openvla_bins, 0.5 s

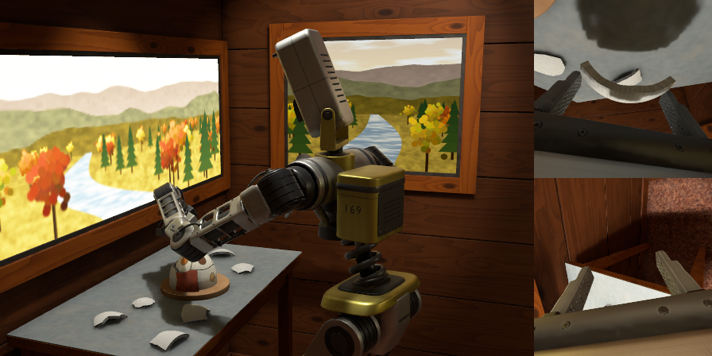R 34 108 2166, -44 75 49, 86 51 0, 83. L -227 193 1898, 35 69 64, -65 -31 70, 104. Base. Camera 631, -1 -98 -18

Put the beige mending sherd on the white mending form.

128 128 128 128 128 128 193 162 105 91 135 149 196 217 128 128 128
